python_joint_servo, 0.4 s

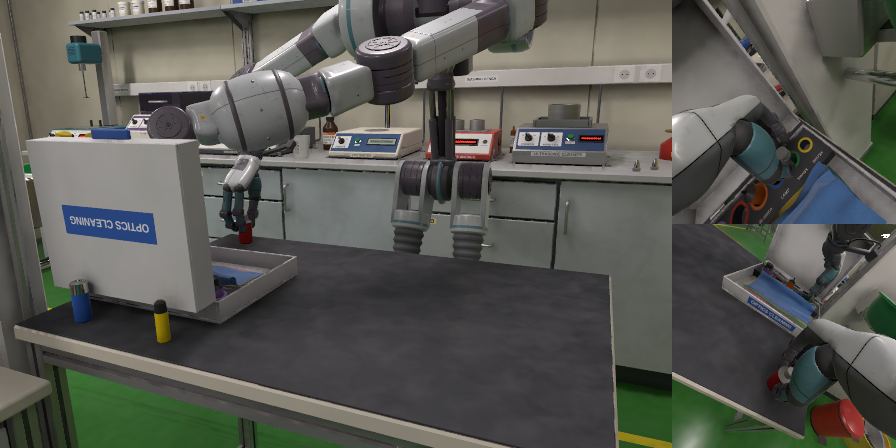R joints -20 66 -4 131 21 -52 53, 417 -376 51, 1 0 -100, 100 -1 1, 26, tips 21 33 153, 30 80 154, 6 79 154. L joints 79 -22 -87 29 44 -47 45, 806 -388 79, 1 -1 -100, -94 35 -1, 33, tips 21 -31 153, 30 -85 154, 6 -85 155. Torso joints 551. Base. Camera 1510 387 377, -88 -41 -25, -42 91 -3
right.servo_j([-0.342, 1.160, -0.068, 2.294, 0.361, -0.916, 0.923])
right.gripper.move(0.026)
right.move_thumb(0.021, 0.033, 0.153)
right.move_index(0.030, 0.080, 0.154)
right.move_middle(0.006, 0.079, 0.154)
left.servo_j([1.377, -0.388, -1.525, 0.507, 0.775, -0.826, 0.786])
left.gripper.move(0.033)
left.move_thumb(0.021, -0.031, 0.153)
left.move_index(0.030, -0.085, 0.154)
left.move_middle(0.006, -0.085, 0.155)
torso.move(0.551)
base.move(0.000, 0.000, 0.000)

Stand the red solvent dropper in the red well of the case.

right.gripper.move(0.011)
right.move_thumb(0.022, 0.044, 0.151)
right.move_index(0.030, 0.073, 0.152)
right.move_middle(0.006, 0.076, 0.153)
left.servo_j([1.406, -0.300, -1.517, 0.710, 0.744, -0.928, 0.866])
left.move_index(0.030, -0.084, 0.154)
